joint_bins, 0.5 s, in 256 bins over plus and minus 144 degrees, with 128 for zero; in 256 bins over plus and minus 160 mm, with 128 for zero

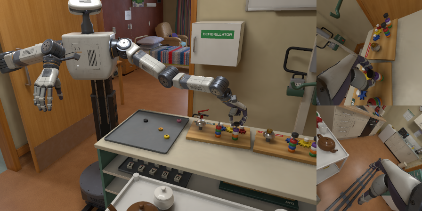R joints 88 13 -76 86 -128 90 -112, 625 21 298, 0 0 -100, 100 0 0, 96, tips 15 -12 123, 21 106 124, 4 106 125, -13 107 122, -28 104 102. L joints 47 50 9 35 -9 -79 64, 452 820 115, 0 0 -100, 28 -96 0, 29, tips 15 -25 124, 24 -69 125, 7 -69 125, -10 -40 65, -22 -39 58. Torso joints 764. Base. Camera 1474 485 640, -92 -5 -39, -4 100 -2

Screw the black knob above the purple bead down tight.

128 128 128 128 128 128 128 255 128 128 128 128 128 128 128 128 128 128 128 128 128 128 128 128 128 128 128 128 128 128 58 128 125 128 128 131 128 127 132 128 128 128 128 129 128 128 128 128 128 128
